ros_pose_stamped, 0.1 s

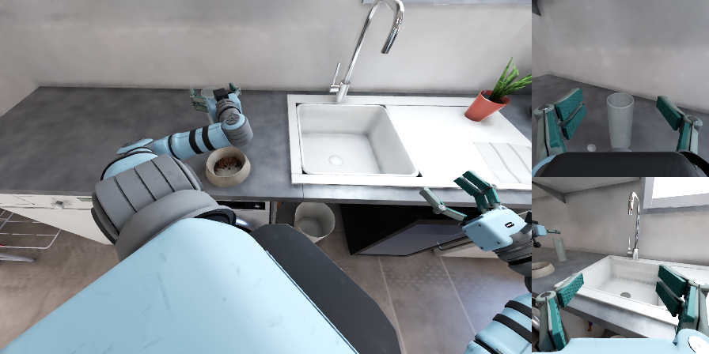R 539 -72 1070, 40 91 -5, 91 -41 0, 110. L 324 566 1114, 31 95 -11, 95 -31 0, 110. Camera 69 52 1448, 38 40 -83, 73 -68 0
right_pose: {position: {x: 0.5394, y: -0.0721, z: 1.0698}, orientation: {x: -0.607, y: -0.395, z: -0.578, w: 0.376}}
right_gripper: {position: 0.1100}
left_pose: {position: {x: 0.3240, y: 0.5656, z: 1.1139}, orientation: {x: -0.601, y: -0.438, z: -0.540, w: 0.394}}
left_gripper: {position: 0.1100}

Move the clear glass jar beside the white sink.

right_pose: {position: {x: 0.5395, y: -0.0719, z: 1.0506}, orientation: {x: -0.607, y: -0.395, z: -0.578, w: 0.375}}
left_pose: {position: {x: 0.3242, y: 0.5657, z: 1.0946}, orientation: {x: -0.602, y: -0.438, z: -0.540, w: 0.393}}
